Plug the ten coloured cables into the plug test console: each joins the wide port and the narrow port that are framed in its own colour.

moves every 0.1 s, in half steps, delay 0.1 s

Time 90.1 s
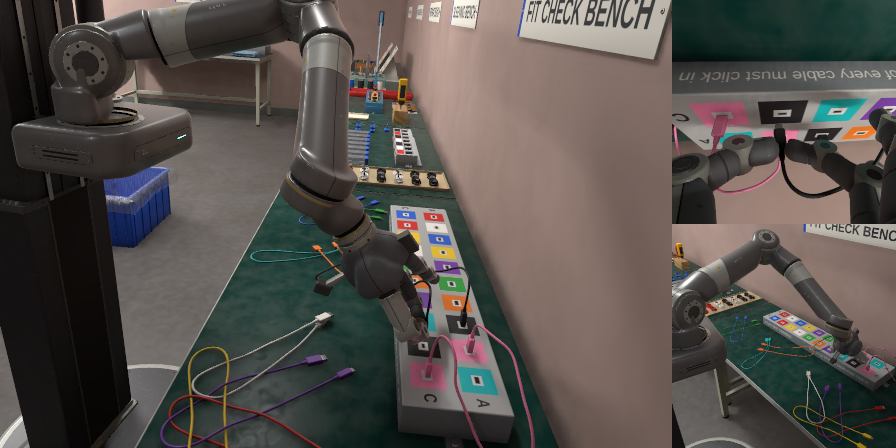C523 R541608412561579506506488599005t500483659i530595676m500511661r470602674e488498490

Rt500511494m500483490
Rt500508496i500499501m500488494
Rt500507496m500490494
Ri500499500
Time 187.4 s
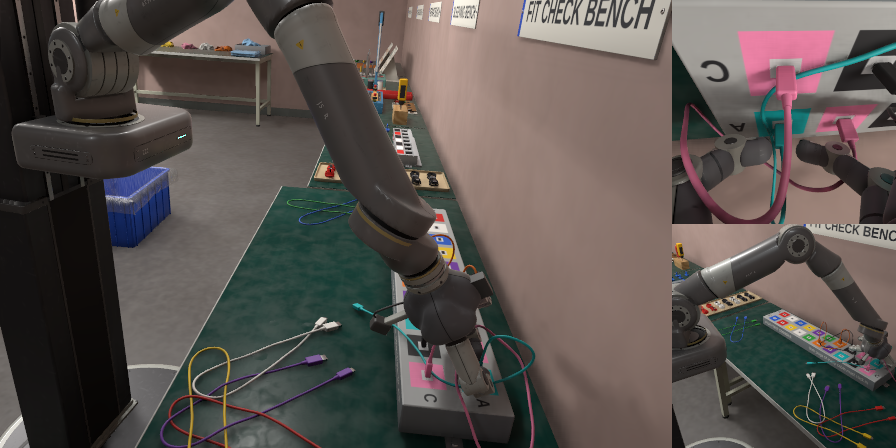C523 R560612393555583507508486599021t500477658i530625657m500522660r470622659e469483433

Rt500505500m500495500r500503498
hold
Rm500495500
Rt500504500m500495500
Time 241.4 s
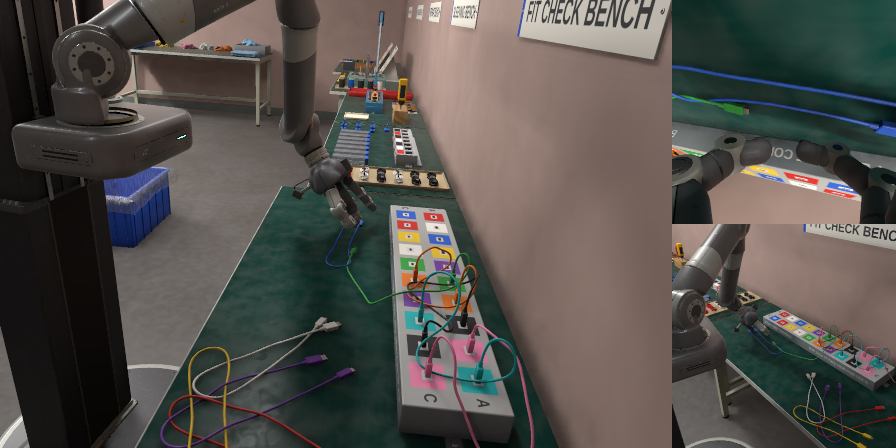C523 R519619534555577469526520594022t500476658i530625656m500522660r470625657e473477513

R460500492e496494502
R452500495
R446500497
R442500499
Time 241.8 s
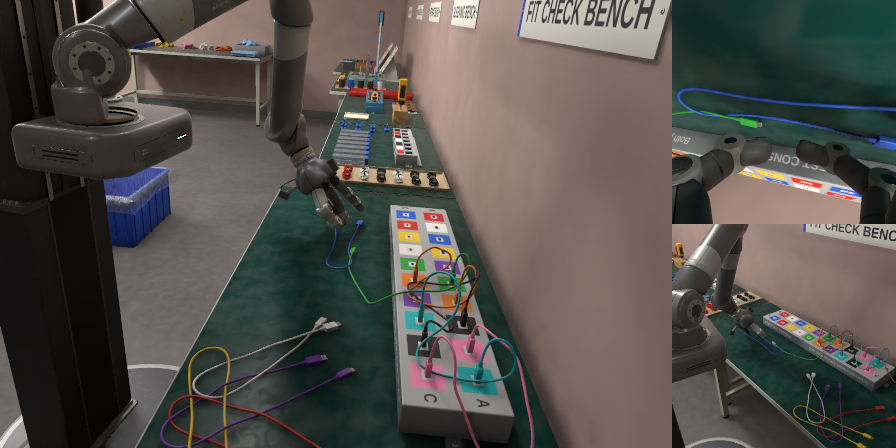C523 R510620532555577469525519595022t500476658i530625656m500522660r470625657e472475514

R444500497
R448500495
R452500493
R458500492
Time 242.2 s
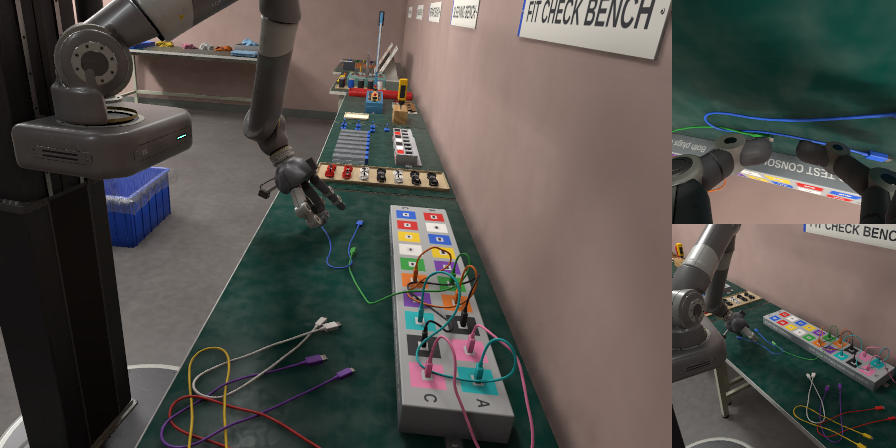C523 R498619532556577469525519595022t500476658i530625656m500522660r470625657e469474519

R468500492e496500506
R476500493e500502502
R486496495
R500486500
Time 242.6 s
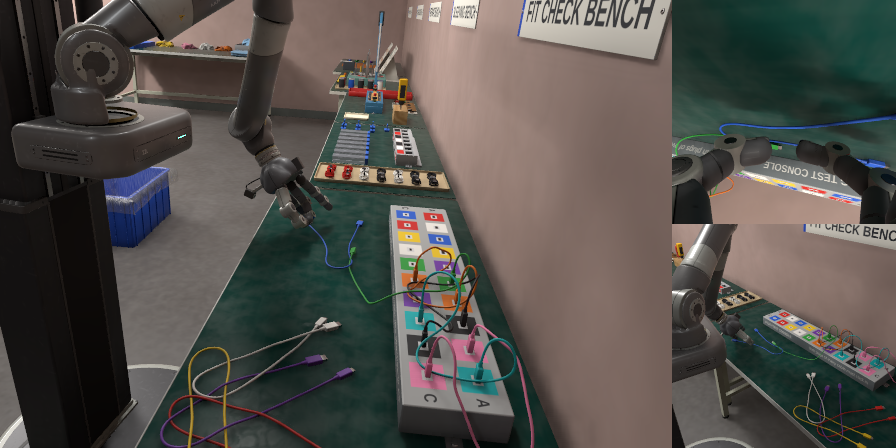C523 R490619530555577469525519595022t500476658i530625656m500522660r470625657e468473521

R512476501
R520470499
R534470494
R556474491
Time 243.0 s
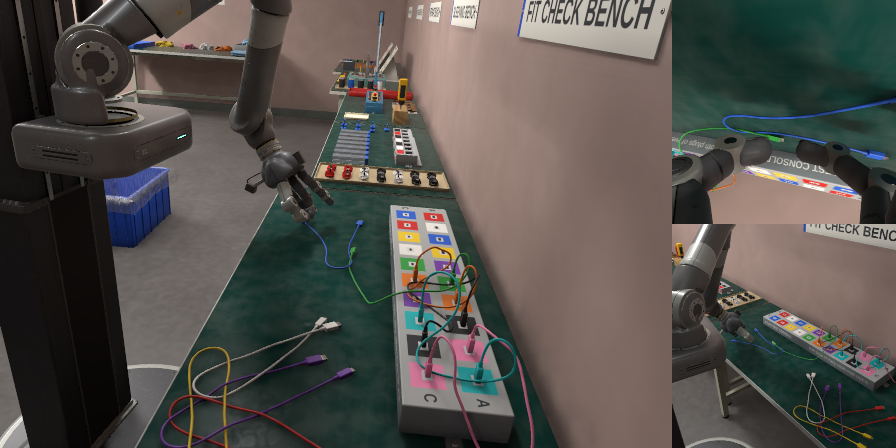C523 R493614530555577469525520595022t500476658i530625656m500522660r470625657e465468516

R552484491
R526494495
hold
hold
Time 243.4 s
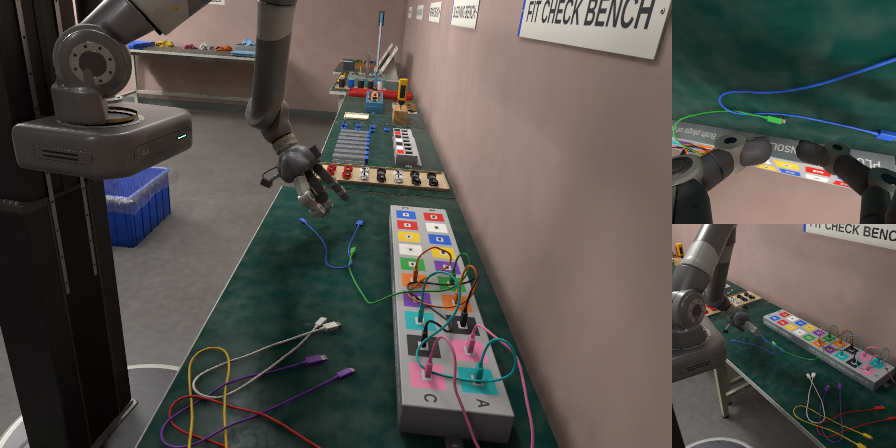C523 R501611528555578469525520595022t500476658i530625656m500522660r470625657e466466512

R500500500
hold
hold
R498500502
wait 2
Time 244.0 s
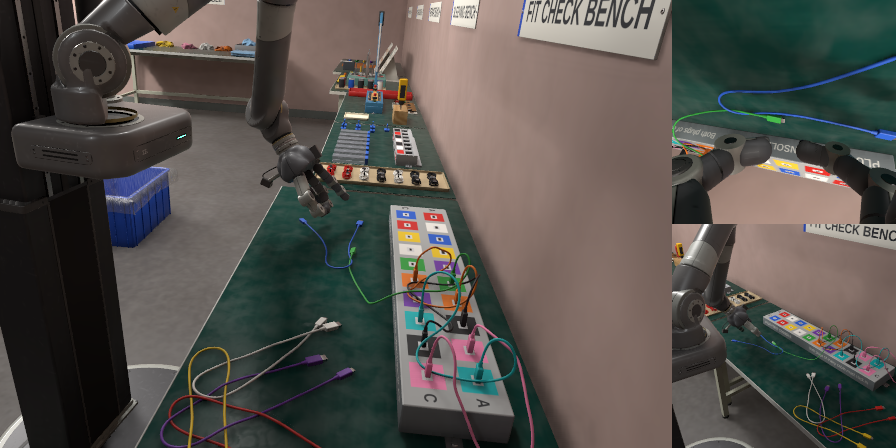C523 R501611529555577469525520595022t500476658i530625656m500522660r470625657e466466513

hold
R538498494
R576498490e520508467
R589504485e526516463
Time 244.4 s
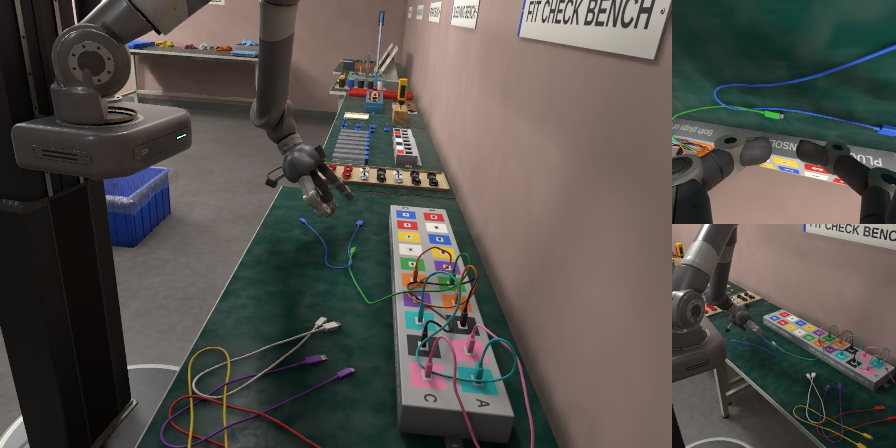C523 R507611528555577469525520595022t500476658i530625656m500522660r470625657e467466512

R585510485e526520471
R576518490e527528481
R562528491e527534487
R538534494
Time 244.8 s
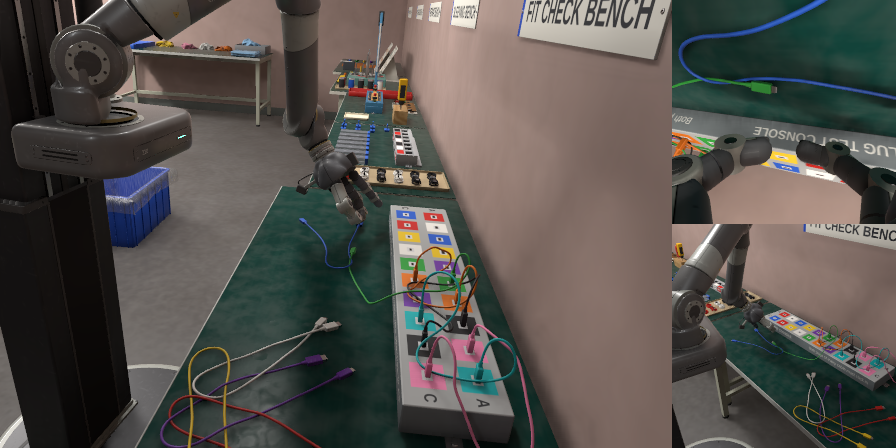C523 R525614526555577469526520595022t500476658i530625656m500522660r470625657e473471505

R514532499
R494520502
R482506505
R470500508
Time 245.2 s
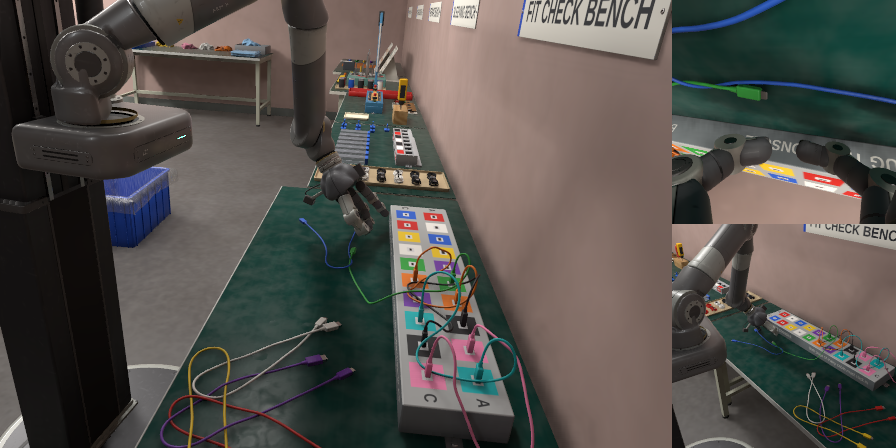C523 R527620525555577469526519595022t500476658i530625657m500522660r470625657e476477506

R462500510
R458500508
R452500507
R450500505i500499501
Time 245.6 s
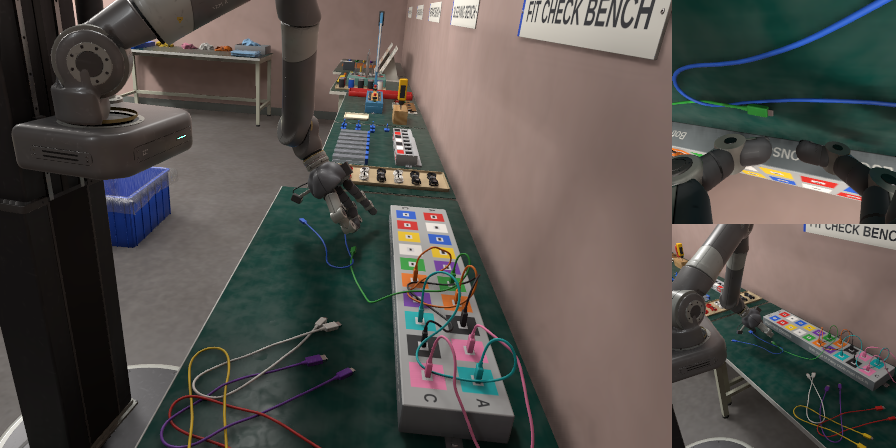C523 R519620527555577469526519595022t500476658i530625657m500522660r470625657e474476509

R452500503e495496512
R458500500
R466502498
R472500499
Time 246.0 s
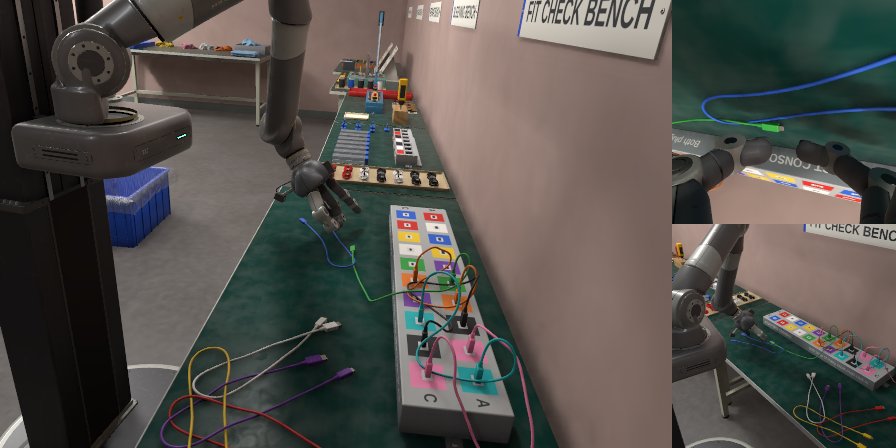C523 R509620528555577469526519595022t500476658i530625657m500522660r470625657e473474512

R480498499
R494492498
R504480500
R506458500
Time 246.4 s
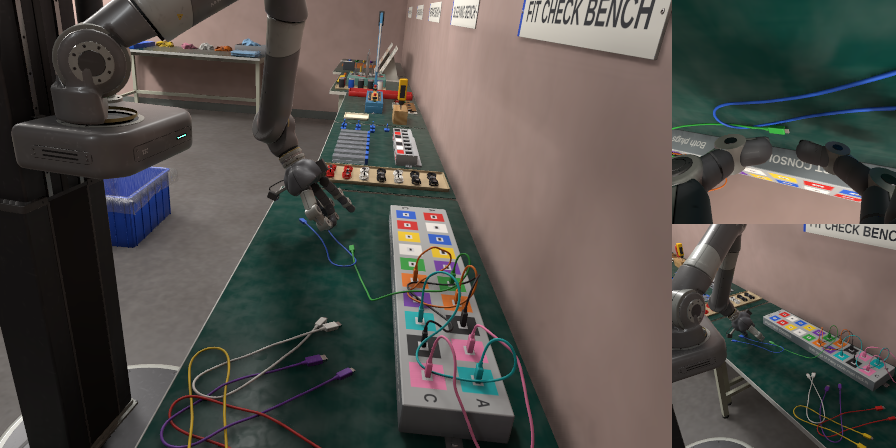C523 R506618528555577469525519595022t500476658i530624657m500522660r470625657e471473513

R502444500
R500462498
hold
R502500500
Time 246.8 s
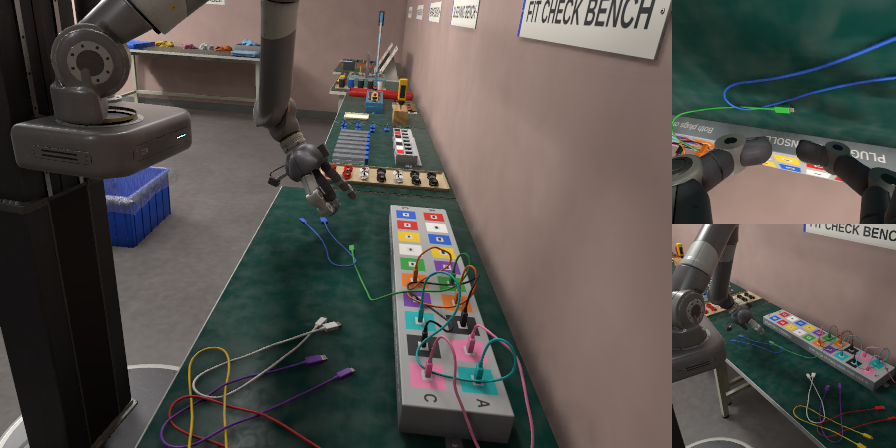C523 R506610527555577469525519595022t500476658i530624657m500522660r470625657e467465510

hold
hold
hold
R498476504
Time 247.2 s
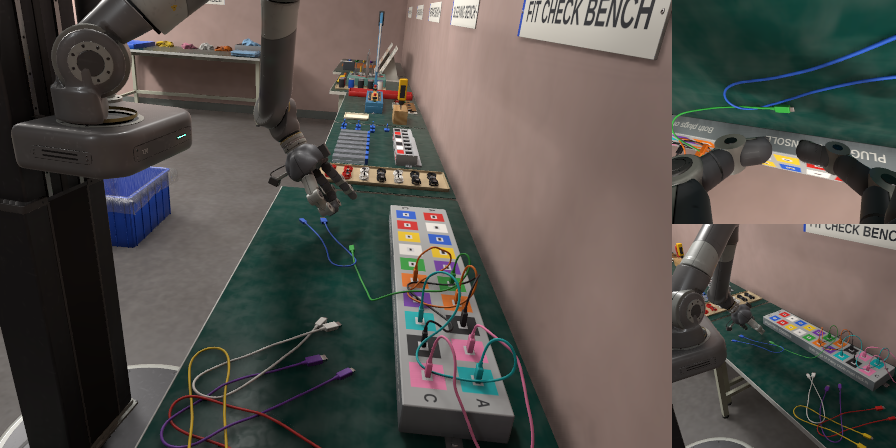C523 R506610528555577469525520595022t500476658i530624657m500522660r470625657e466465510

R494452508506502502500e473460473
R493452512526506505500i500501500e469448444
R495466516544512508500e472448423
R497480520555516513500
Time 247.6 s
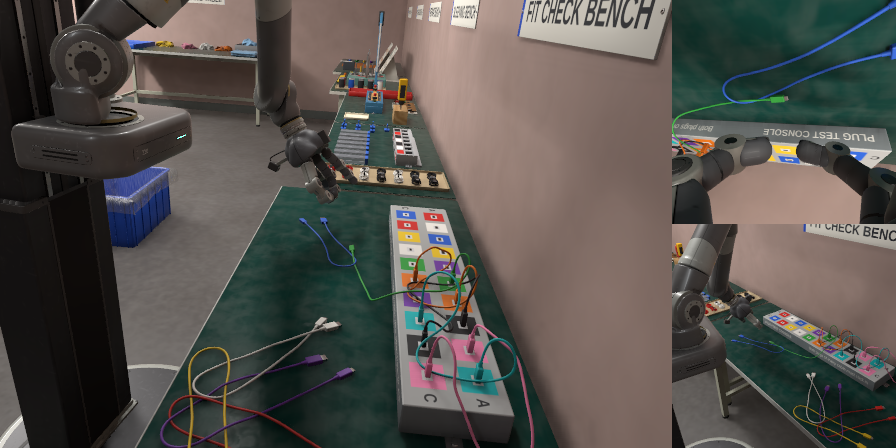C523 R505601530553582478528507596022t500476658i530625657m500522660r470625657e462458504

R497492522559518517500
R497502524559518521500
R497508524559518525500
R497514524558518529500e530532388
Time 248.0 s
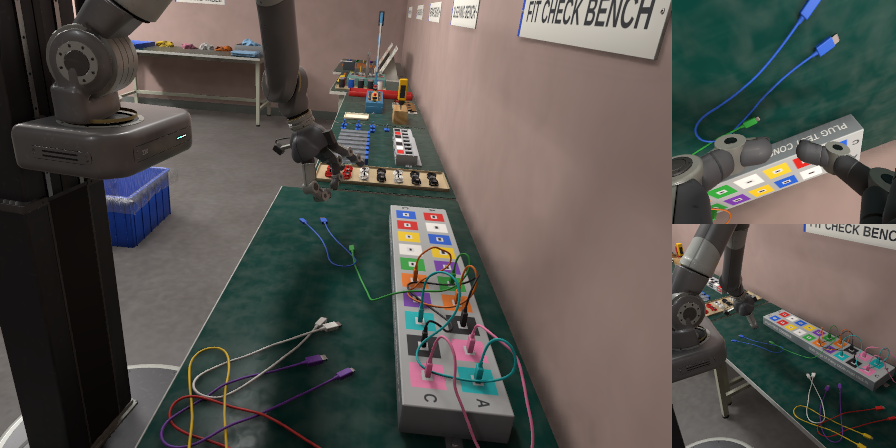C523 R504600536540591509543472586022t500477658i530624658m500522660r470625657e459451486

R497518524556520531500e541554376
R499522524554520535500
R501524524554518539500
R499526524550516541500
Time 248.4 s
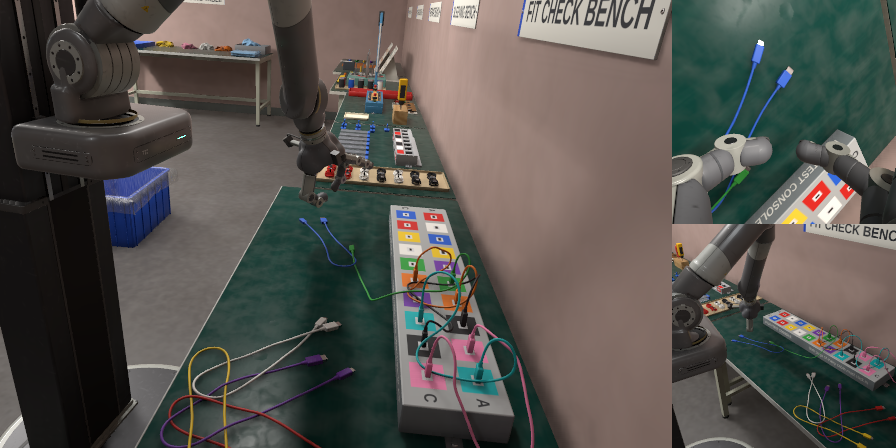C523 R503604543522588542564455562022t500477658i530624658m500522660r470625657e466461463

R499530524548516544500
R499534526544514546500
R501536522541512548500
R501540518537510548500
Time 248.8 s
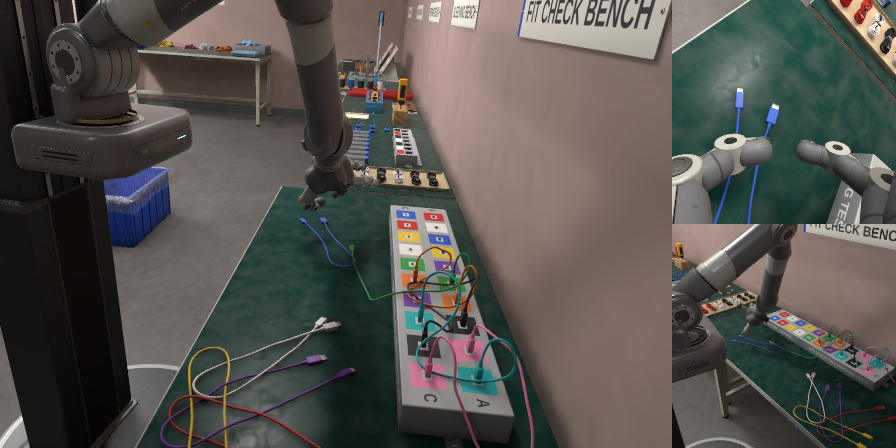C523 R503611550498570571586465537022t500477658i530624658m500522660r470625657e477477458

R499542516530506544500
R499544512522504533500
R498542508513502519500
R498526504
